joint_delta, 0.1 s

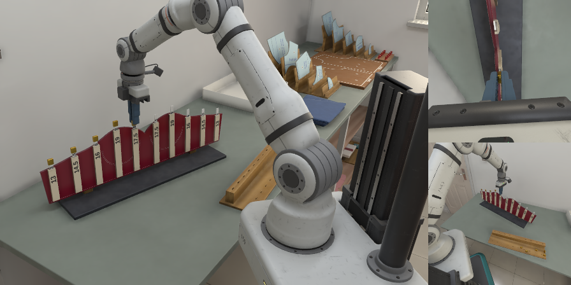R joints 60 40 82 0 58 -87, 372 -538 220, 1 -1 -100, -45 89 -1, 6. Torso joints 532. Base. Camera 461 682 768, -25 -85 -46, -97 26 4

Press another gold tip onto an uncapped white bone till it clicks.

R501502502502500498515 B500500500
